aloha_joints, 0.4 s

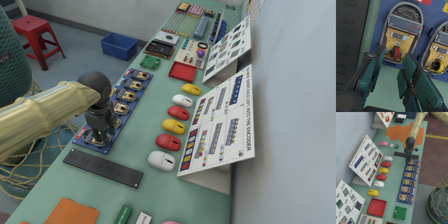R joints 104 40 70 122 93 75 -99, 595 -83 59, -1 0 -100, 2 100 0, 32. Torso joints 580. Camera 837 -395 632, -7 66 -75, 96 25 13
[1.809, 0.704, 1.215, 2.137, 1.630, 1.309, -1.732, 0.28, 0.580]

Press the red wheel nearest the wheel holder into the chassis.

[1.792, 0.699, 1.199, 2.133, 1.606, 1.292, -1.725, 0.28, 0.580]
